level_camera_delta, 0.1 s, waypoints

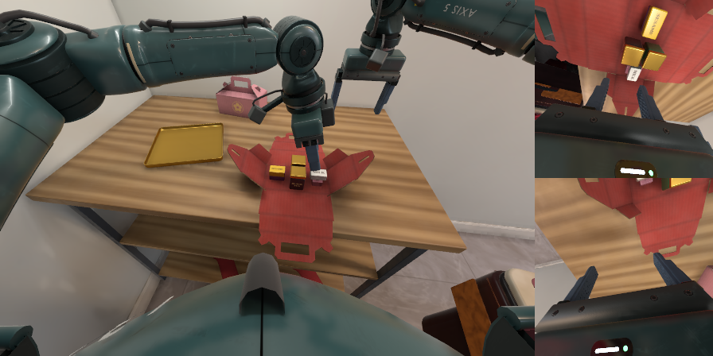R 221 226 466, 1 100 7, -99 0 14, 98. L 100 265 323, 30 95 3, 11 -7 99, 49. Base. Head -1 46. Camera 1178, 0 72 69, 100 0 0

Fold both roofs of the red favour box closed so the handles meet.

R478508515503500500500 L483498484503499502531 B500500500 E501496
